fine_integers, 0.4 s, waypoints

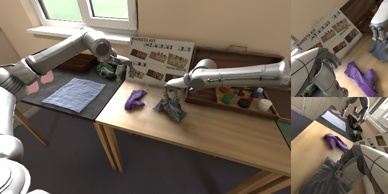R 657 48 78, 0 1 -100, 29 96 1, 0, tips 18 47 132, 25 63 136, 7 62 135, -11 47 60. L 654 292 165, 0 0 -100, -95 30 0, 69, tips 12 -8 134, 25 -94 136, 7 -93 136, -11 -43 72. Base. Head 17 41. Camera 137 27 548, 71 22 -66, 29 -96 0
65735,4824,7801,4544,31069,181,0,1808,4672,13229,2538,6324,13566,652,6176,13483,-1079,4669,6044,65448,29236,16495,-18609,25300,25,6908,1167,-841,13397,2540,-9394,13565,693,-9344,13557,-1075,-4342,7176,0,0,0,2987,7216

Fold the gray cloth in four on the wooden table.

65734,4877,10360,4547,31080,180,0,1912,6294,12518,2324,5040,13073,600,5231,13037,-1077,4619,6032,65498,29251,16506,-18602,25271,-37,6878,1155,-865,13393,2545,-9430,13563,692,-9364,13560,-1079,-4362,7063,11,-17,0,2985,7217
